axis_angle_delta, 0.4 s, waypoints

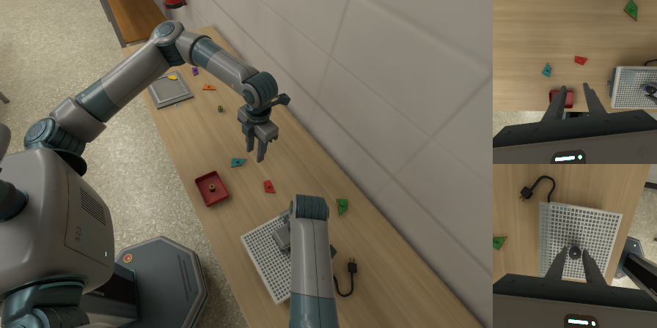R 612 -194 143, 0 0 -100, -99 -14 0, 38. L 612 97 244, 0 0 -100, 30 -95 0, 42. Base. Camera 407 -345 902, 20 52 -83, 94 -35 1

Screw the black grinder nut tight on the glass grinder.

right position: 0.0 0.0 0.0; rotation: 0.00 0.00 1.00 59.2
left position: 0.0 0.0 0.0; rotation: -0.68 0.73 -0.05 0.1
base: 0.0 0.0 0.0
